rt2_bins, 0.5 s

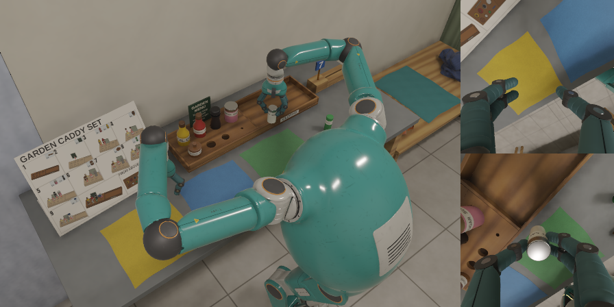R 425 -182 954, 0 0 -100, -79 -61 0, 25, tips 0 -21 144, 12 21 146, -12 21 146. L 380 372 1003, 1 -1 -100, -72 -69 0, 60, tips 0 39 146, 12 -38 146, -12 -38 147. Base. Camera -344 790 2074, 48 -47 -74, -70 -71 0

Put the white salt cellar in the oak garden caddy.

0 149 206 126 128 128 128 234 128 128 128 128 128 128 128 128 128 128 128 128 128 128 128 134 128 128 128 128 128 128 128 128 128 128 128 128
